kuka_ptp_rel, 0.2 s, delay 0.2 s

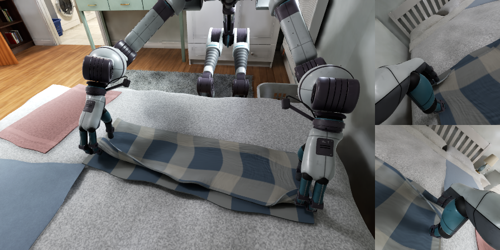R joints 79 41 -29 91 35 -75 28, 900 -365 39, 0 0 -100, 100 -9 0, 60, tips 21 18 153, 30 98 154, 6 98 155. L joints 84 23 -20 77 27 -76 8, 979 274 42, 0 0 -100, -100 9 0, 60, tips 21 -17 153, 30 -98 154, 6 -98 154. Torso joints 185. Camera 1357 73 544, -75 -20 -63, -22 97 -5

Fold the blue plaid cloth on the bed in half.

R: PTP_REL {A1 0.24, A2 0.05, A3 0.08, A4 0.19, A5 0.14, A6 -0.40, A7 -0.01}
R: GRIP(60.2)
L: PTP_REL {A1 0.25, A2 0.03, A3 0.04, A4 0.20, A5 0.07, A6 -0.43, A7 0.05}
L: GRIP(60.8)
